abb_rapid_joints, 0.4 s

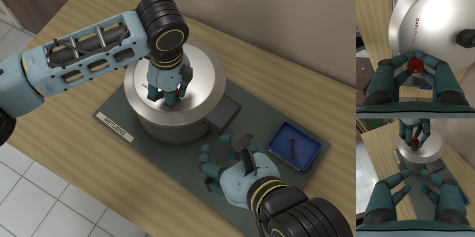R joints 38 30 -37 114 -121 73 -98, 509 -18 274, 36 65 -67, 87 -49 0, 20, tips 19 -18 131, 19 18 131, -19 18 131, -19 -18 131. L joints 78 19 -74 58 74 -94 -140, 597 140 206, 0 0 -100, 100 5 0, 0, tips 20 5 130, 19 -10 130, -19 -8 131, -19 10 130. Torso joints 793. Base. Camera 344 -61 807, 32 24 -92, 52 -86 -5
T_ROB_R: MoveAbsJ [37.9,30.0,-36.5,113.9,-120.5,73.2,-97.9], vmax, fine, tool0;
T_ROB_R: g_MoveTo 19.7;
T_ROB_R: Set_thumb [18.6,-17.8,131.3];
T_ROB_R: Set_index [18.6,18.1,131.3];
T_ROB_R: Set_middle [-18.6,17.8,130.9];
T_ROB_R: Set_ring [-18.6,-18.1,130.8];
T_ROB_L: MoveAbsJ [78.0,19.3,-73.6,58.4,73.9,-94.2,-140.2], vmax, fine, tool0;
T_ROB_L: g_MoveTo 0.0;
T_ROB_L: Set_thumb [20.1,5.0,130.4];
T_ROB_L: Set_index [18.6,-10.1,130.3];
T_ROB_L: Set_middle [-18.6,-7.9,130.8];
T_ROB_L: Set_ring [-18.6,9.8,130.1];
Set_torso [793.5];
Set_base [0.0,0.0,0.0];

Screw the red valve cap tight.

T_ROB_R: MoveAbsJ [37.9,29.9,-36.6,113.8,-120.6,73.2,-98.0], vmax, fine, tool0;
T_ROB_R: g_MoveTo 19.5;
T_ROB_R: Set_thumb [18.6,-17.6,131.5];
T_ROB_R: Set_index [18.6,17.7,131.3];
T_ROB_R: Set_middle [-18.6,18.5,130.9];
T_ROB_R: Set_ring [-18.6,-17.7,131.0];
T_ROB_L: MoveAbsJ [79.2,19.8,-75.8,58.6,75.7,-93.4,-166.8], vmax, fine, tool0;
T_ROB_L: g_MoveTo 17.7;
T_ROB_L: Set_thumb [19.5,20.4,131.5];
T_ROB_L: Set_index [18.6,-20.1,131.3];
T_ROB_L: Set_middle [-18.6,-19.7,131.7];
T_ROB_L: Set_ring [-18.6,20.3,131.2];
